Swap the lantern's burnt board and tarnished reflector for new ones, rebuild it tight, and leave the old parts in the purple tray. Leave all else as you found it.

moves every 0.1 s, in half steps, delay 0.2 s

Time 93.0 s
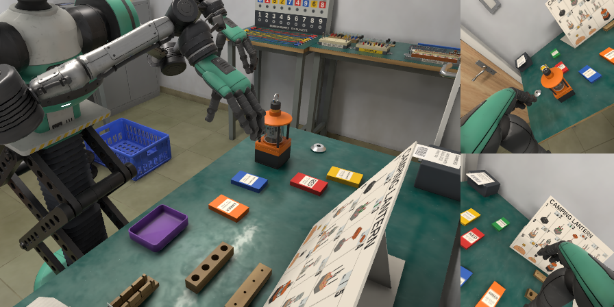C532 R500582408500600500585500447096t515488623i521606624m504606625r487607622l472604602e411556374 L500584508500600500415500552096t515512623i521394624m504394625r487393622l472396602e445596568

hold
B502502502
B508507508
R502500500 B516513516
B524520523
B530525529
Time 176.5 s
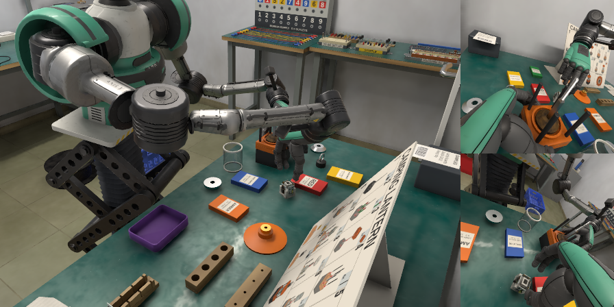C532 R534624429501600500457501590041t515517625i523578627m506567622r490540566l479539560e469568386 L531628475452553430418500557070t515495625i523410626m506409625r490457556l478458551e463620563

Rt501479497i494518496m502487466
hold
Rt500496499m500498492
Rm500500495
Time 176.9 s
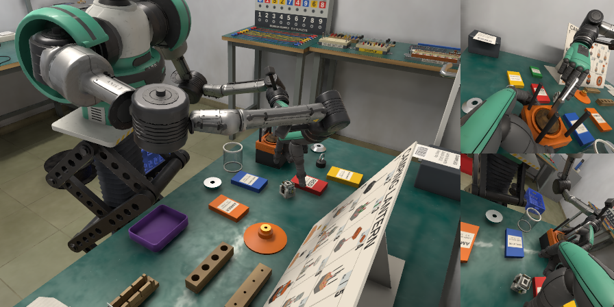C532 R534624429501600500457501590070t515489624i516605624m506543580r490540566l479539560e469568387 L531628475452553430418500557070t515495625i523410626m506409625r490457556l478458551e463620563

R500500500500500498500t500501500i500498500m500501496
R494504499512498484500t500507501i499493501
R489510495527496465500t500512501i500489501m500500499
R486514490534498453500t500513500i500490500
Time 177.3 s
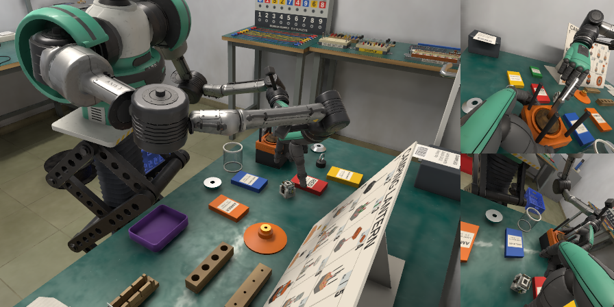C532 R534624430505600503457500590066t515491624i515600626m506544575r490540566l479539560e467569384 L531628475452553430418500557070t515495625i523410626m506409625r490457556l478458551e463620563

R486516490536498451500t500512495i500493498
R487518493536496451500t500512488i500492490
R489520493534496453500t500511484i500489482e427538468
R493514496523498466500t501509488i501490485
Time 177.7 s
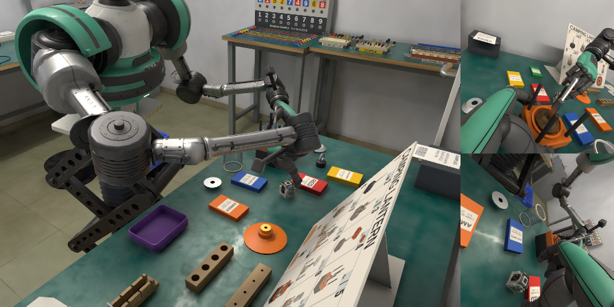C532 R532628429538588528453493588041t515509619i515587623m506544574r490540566l479539560e450578372 L531628475452553430418500557070t515495625i523410626m506409625r490457556l478458551e463620563

Rt501511493i501491492
Rt501510497i501490498
Rt501505499i501495500
R500500500t500501500i501495500
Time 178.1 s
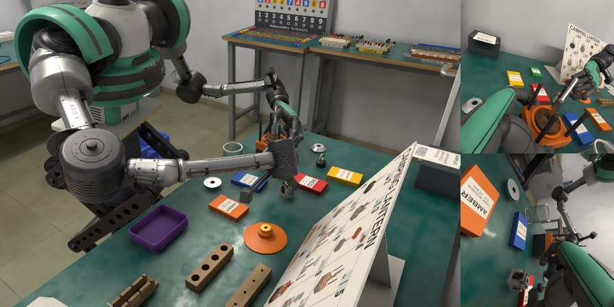C532 R532629429551578536451491587024t517520607i516574608m506544574r490540566l479539560e443581370 L531628475452553430418500557070t515495625i523410626m506409625r490457556l478458551e463620562

Ri501496500
hold
Rt500503500i500498500
hold
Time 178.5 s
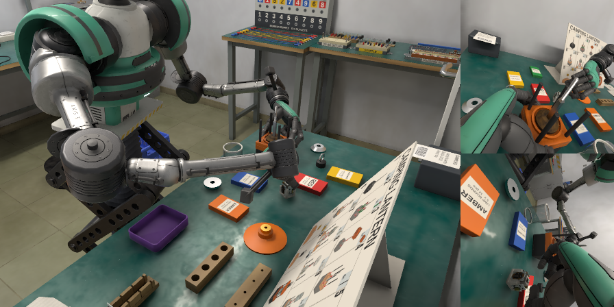C532 R532629429550578536451491587017t517523607i518567608m506544574r490540566l479539560e444581370 L531628475452553430418500557070t515495625i523410626m506409625r490457556l478458551e463620562

R500502500t500502499i500497499m500500499r500500499l500500499
R500514500502500500500t501502500i499500500m501500500r500500501l501500500
R500524500t500501500i500499500m501500500r499500500l501500500
R498524500i500501500m500500501r500500501
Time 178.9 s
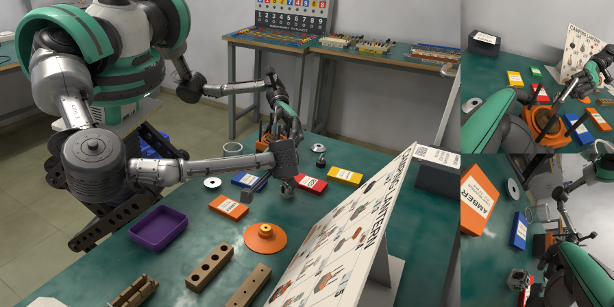C532 R532630429550578537451491587013t517527606i518565607m506543574r490540566l479539559e444581370 L531628475452553430418500557070t515495625i523410626m506409625r490457556l478458551e463620562

R498518500t500501500
R500516500i500501500
R500514500
hold
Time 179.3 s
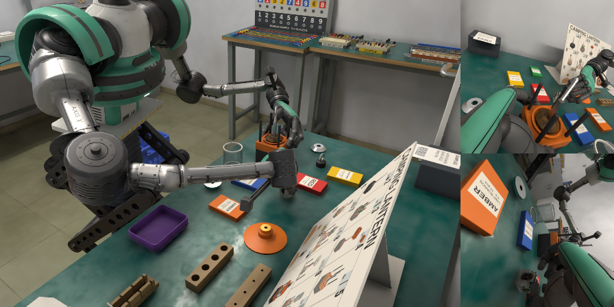C532 R532634429550578537451490587012t517528606i518566607m507543575r490540566l479539559e444583371 L531628475452553430418500557070t515495625i523410626m506409625r490457556l478458551e463620562

hold
Rt500501500i500499500
Rt500505500i500495500
hold
Ri500495500
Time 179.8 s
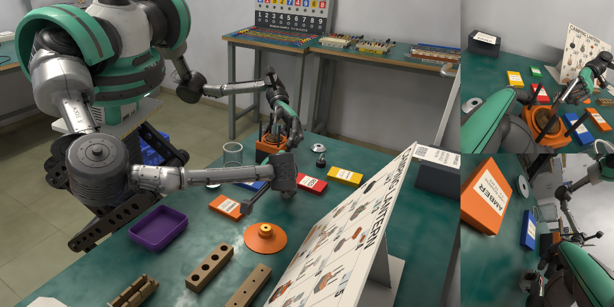C532 R532636429550578537451490587011t517529606i518565608m506543575r490540567l479539559e444584371 L531628475452553430418500557070t515495625i523410626m506409625r490457556l478458551e463620562

Ri500495500
Rt500497500i500499500
Rt501500498i501498498m500500499r500500499l500500499
Rt501503497i501496497m500500497r500500497l500500497
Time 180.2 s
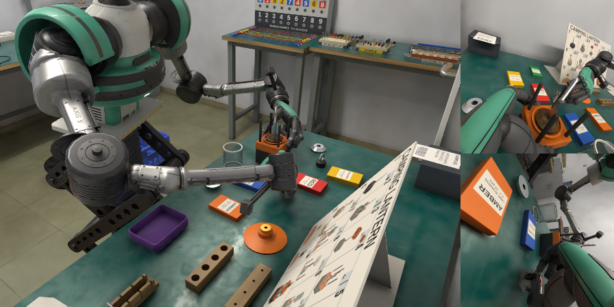C532 R532636429550578537451490587006t517531607i518560608m506543575r490540567l479539559e444584371 L531628475452553430418500557070t515495625i523410626m506409625r490457556l478458551e463620562

Rt501507497i501493497
Rt500506498m500500497r500500497l501500497
Rm500500497r500500497
Rm500500497r500500497l500500498 Li498512500m501512499
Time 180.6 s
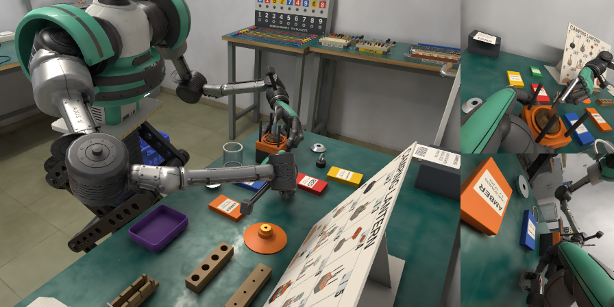C532 R532636429550578537451490587005t518532606i518560608m507543571r490540563l479539556e444584371 L531628475452553430418500557070t515495625i523410626m506409625r490457556l478458551e463620562

Rm500500497r500500497l500500498
hold
R500488500m500500497r500501497l500501498 L500488500
R500472500 L500472500
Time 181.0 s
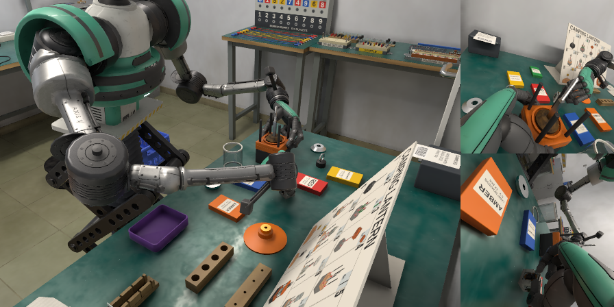C532 R532636429550578537451490587005t518532606i518560608m507544568r490540560l479539554e444584371 L531628475452553430418500557070t515495625i522410626m506409625r490457556l478458551e463620562

R500458500m500500497l500501498 L500452500
R500452500r499501498 L500436500
R500444500e501474488 L500428500
R500436500m500501499r500501499l500501499e501470488 L500426500
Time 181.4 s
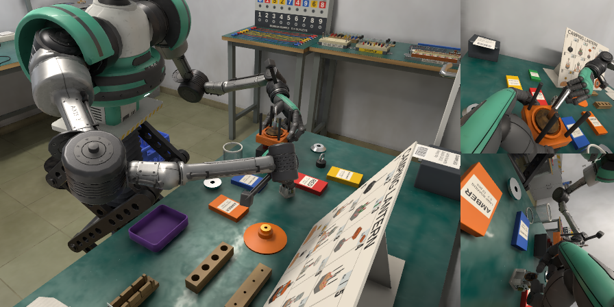C532 R532628428550578537451490587005t518532607i518560608m507544564r490541557l479541552e443581370 L531619475452553430418500557070t515495625i522410626m506409625r490457556l478458551e465619564

R500420500e501468488 L500426500
R500402500m500501499r500502499e502466490 L500424500
R500394502e504464491 L498426501
R500392502e508462494 L498426501
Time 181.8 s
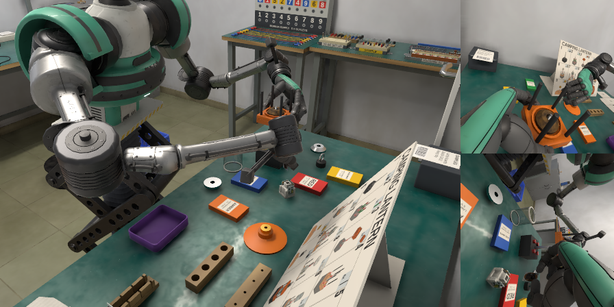C532 R532614428550578537451490587006t518532607i518560608m507545563r490542556l478542551e443576368 L532606475452553430417500556070t515495625i522410626m506409625r490457556l478458551e470617564

R500408502e507468496 L500434500
R500428500e507474498 L500444500
R500460500 L500466500
R500482500 L500484500
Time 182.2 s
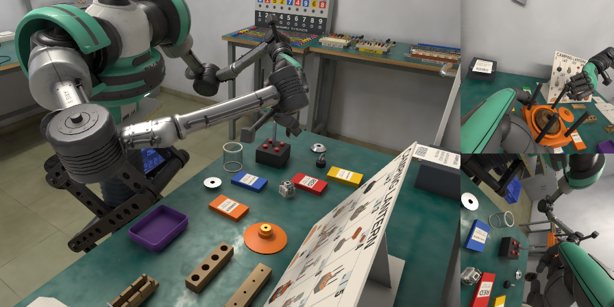C532 R532593429550578537451491587006t518532607i518560608m507545563r490543556l478542551e445569366 L532591475452553430417500556070t515495625i522410626m506409625r490457556l478458551e477614564

hold
hold
hold
B496497493
B487492478
